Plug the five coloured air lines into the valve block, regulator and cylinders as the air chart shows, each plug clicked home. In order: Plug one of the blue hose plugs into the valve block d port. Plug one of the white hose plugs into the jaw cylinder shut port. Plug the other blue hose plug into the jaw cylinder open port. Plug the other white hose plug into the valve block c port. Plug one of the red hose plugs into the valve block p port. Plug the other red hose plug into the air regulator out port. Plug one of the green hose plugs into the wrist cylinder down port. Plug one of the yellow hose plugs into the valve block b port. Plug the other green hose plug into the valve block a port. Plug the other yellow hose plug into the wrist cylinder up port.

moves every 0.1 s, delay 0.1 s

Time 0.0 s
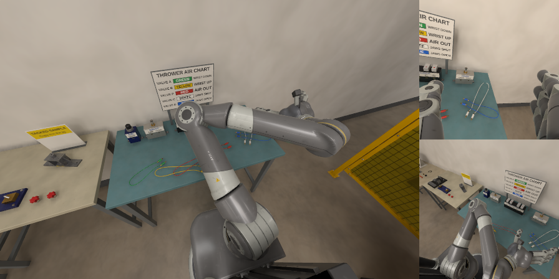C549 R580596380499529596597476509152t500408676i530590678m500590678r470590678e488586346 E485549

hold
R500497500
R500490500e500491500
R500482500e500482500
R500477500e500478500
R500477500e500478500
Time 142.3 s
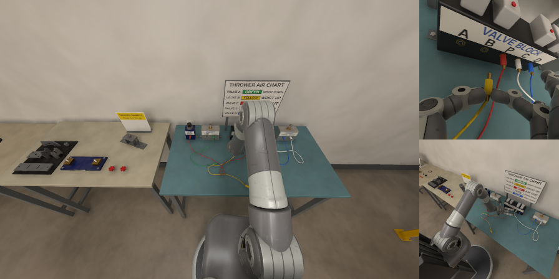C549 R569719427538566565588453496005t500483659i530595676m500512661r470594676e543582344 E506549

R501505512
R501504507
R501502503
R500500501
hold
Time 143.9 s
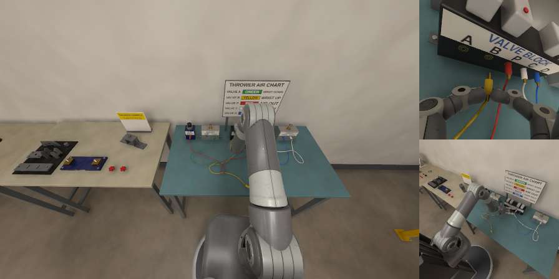C549 R569721431536565567588453499005t500483659i530624657m500512661r470626655e544585345 E506549

R500500504500499500500
R500499508499498500500
R500499511499498500500
R499499513499498501500
R499499514499498501500
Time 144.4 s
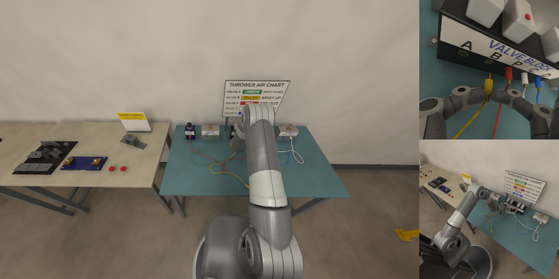C549 R569721435534566567588453502005t500483659i530621660m500512661r470626656e545586345 E506549

R500499513
R499499511
R499499509501501500500
R500499509502502500500
R501498512502502500500
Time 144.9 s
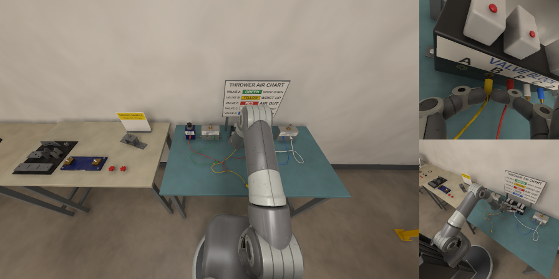C549 R569721441534567567589454502005t500483659i530621660m500512661r470626656e543589347 E506549

R501498512
R501497514501500499500
R501498514
R501498514
Ri500506494
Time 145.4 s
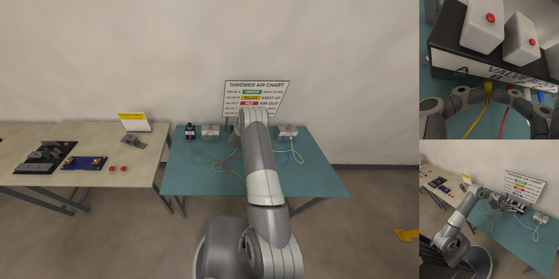C549 R569720444535566566589454500005t500483659i530622660m500512661r470626656e541591347 E506549

Ri500506494m500473481
Rm500480488
Ri500506494
Ri500506494
R502498506500499499500i500506494m500479487
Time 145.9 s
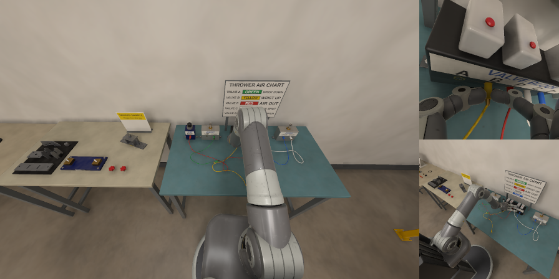C549 R569720445535566567589454498006t500484658i530624657m500513661r470626656e541591347 E506549

R502498503
R501499501
R501499499i500506494
R501499498i500506494
hold
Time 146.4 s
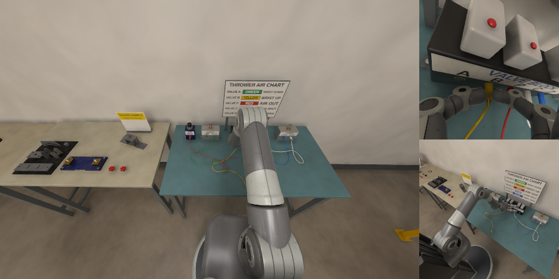C549 R569720444535565567588453499005t500485658i530629653m500513661r470626656e541590347 E506549

R501500498i500498502
Ri500495505
hold
hold
R501500499t500510494i500501500m500488494
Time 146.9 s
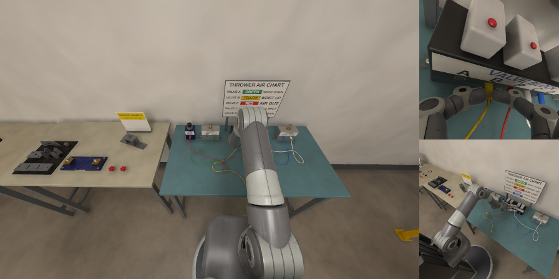C549 R569720444535565567588453499005t500485658i530627655m500514662r470626656e541590347 E506549

Rt500499500i500502498m500499500
Rt500498500m500501500
Rt500497500m500503500
Rt500496500i500501499m500505500
Rt500492500i500500499m500508500
Rt500494499i500499501m500506499r500499501
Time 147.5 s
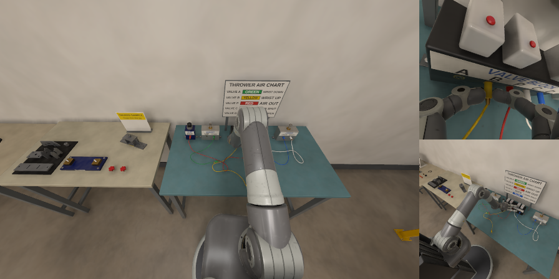C549 R569720444535565567588453499012t500481659i530627655m500517662r470626656e541590347 E506549

Rt500497499
Ri500499501m500501499
Ri500500499m500500499
R499498498
R497495496i500498502
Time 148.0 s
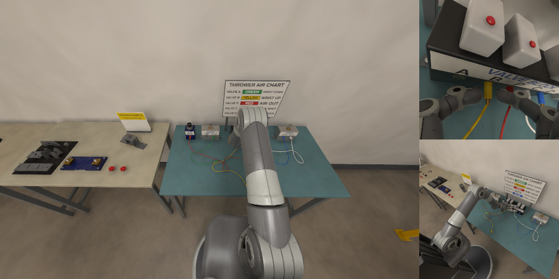C549 R569720443535565567588453499021t500477658i530622659m500521660r470625657e541590347 E506549

R495492492i500503497
R493490487500501501500i500504497
R489487482500503501500i500504496
R484484478500506501500i500503497
R479483472500510502500
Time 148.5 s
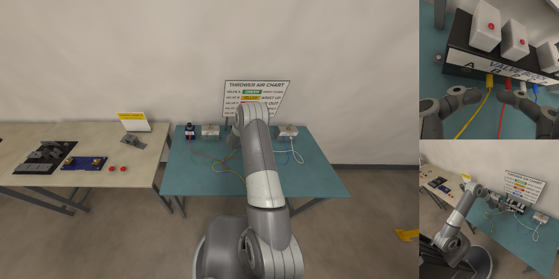C549 R563714435537566566589455495021t500477658i530624657m500521660r470625657e537581343 E506549

R474482469501513503500
R472483469501515504500
R471485469501516504500e475484484
R470490472501517503500
R469494475501517503500
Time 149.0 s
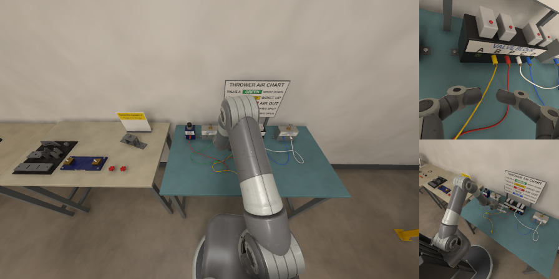C549 R548705418549567556587462469021t500477658i530625657m500521660r470625657e522571334 E506549

R468497479502517503500
R468498480503517503500
R468500480502517503500
R468501481502518504500
R468501481503518504500
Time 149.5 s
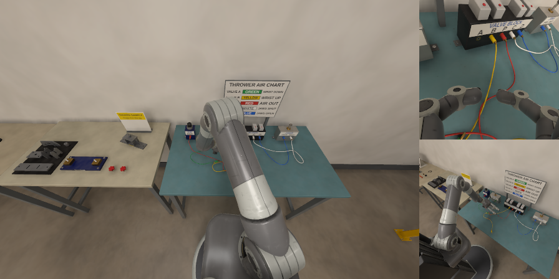C549 R531704406560569542575470441021t500477658i530625657m500521660r470625657e511572330 E506549

R468502481503517503500
R468506480503517503500
R469510479503517503500
R469516478503517502500
R469520478503516502500
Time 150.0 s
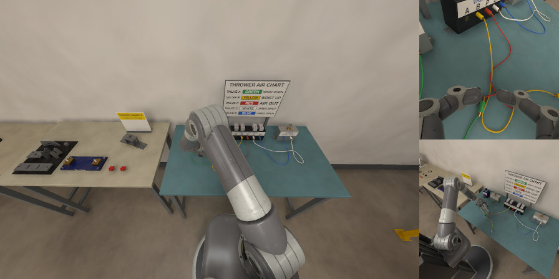C549 R513708394567570526553479418021t500477658i530625657m500521660r470625657e500579329 E506549

R472521480503514502500
R477519482503512501500
R484514487502509501500e492516503
R490509492501506501500e499510505
R497504497e500505503
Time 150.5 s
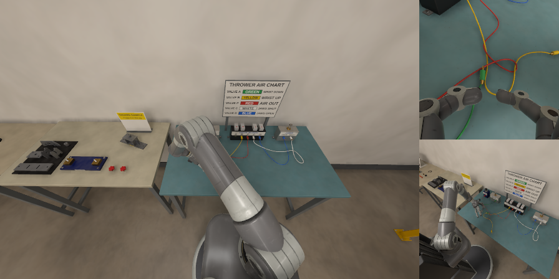C549 R502717385569571515536485408021t500477658i530625657m500521660r470625657e493589329 E506549

Re501501501
hold
R500499500
R501500500
R503502502t500502499i500498502m500496498r500498502
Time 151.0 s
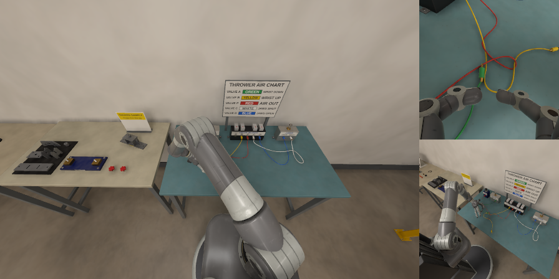C549 R502717385569571515535485408021t500477658i530625657m500521660r470625657e493589330 E506549

R507505504t500502500i500500501m500498500r500499500
R513509507t500503499i500498502m500495498r500498502
R517513510500499500500t500506498i500495505m500491497r500494505
R518514511t500500501i500500499m500501501r500501499
R517515509500499500500t500499501
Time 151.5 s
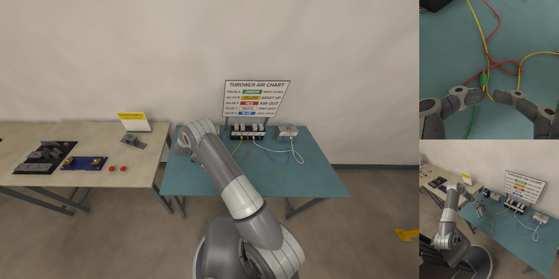C549 R509723389569571515536484408009t500481657i530621661m500514658r470621660e495593333 E506549

R512513507i500504496
R507512504
R504510502
R502509501
R501507500
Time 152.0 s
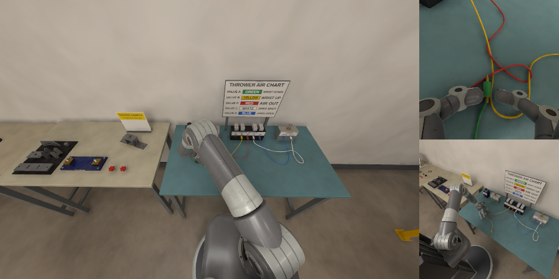C549 R513730392569570515537484408016t500479658i530625656m500519660r470624657e496599336 E506549

R500504500
R500502500
hold
hold
R500500499t500505500m500496500
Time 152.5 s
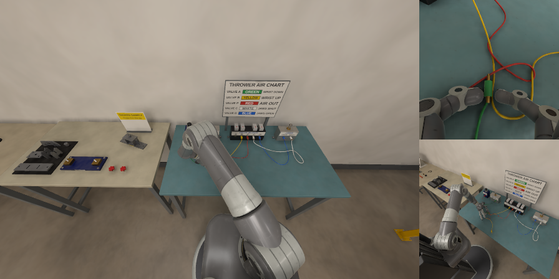C549 R513731392569571516537484408016t500479658i530625656m500519660r470624657e496600336 E506549

Rt500506500m500495500
Rt500506500m500495500
Rt500504500m500495500
Rt500503500m500495500
Rt500502498i500499501m500495497r500500501
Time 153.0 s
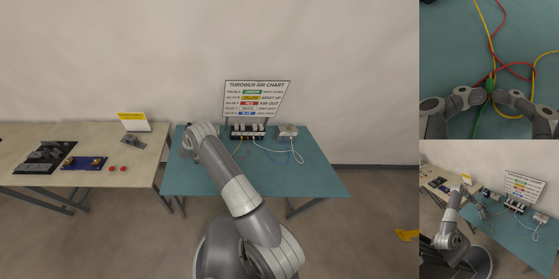C549 R513731392569571516537484408006t500484658i530625656m500514661r470624657e496599336 E506549

Rt500510493i500496504m500483489r500495504
Rt500517489i500493506m500472481r500493506
Rt500520487i500493506m500469478r500492506
Ri500492506r500492506
Ri500492506r500492506
